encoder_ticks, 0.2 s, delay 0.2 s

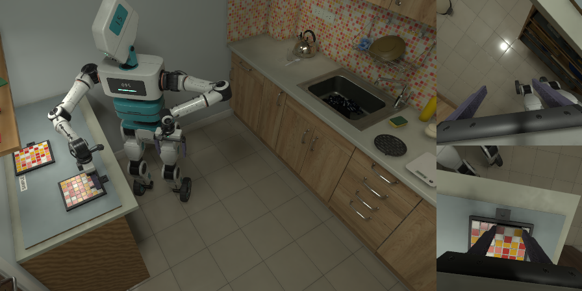R joints 74 15 -72 69 71 -97 -80, 548 -81 59, 0 0 -100, 75 66 0, 73. L joints 119 66 -123 130 95 -78 61, 340 270 106, 0 0 -100, 0 -100 0, 128. Torso joints 393. Base. Camera 1350 669 1256, -69 -10 -72, -15 99 1
2892,2213,1223,2832,2852,947,1136,73,3402,2794,644,3533,3125,1166,2742,128,393,0,0,2048

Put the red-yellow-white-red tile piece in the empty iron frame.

2886,2214,1222,2830,2849,953,1133,64,3402,2794,644,3533,3125,1166,2742,128,393,0,0,2048
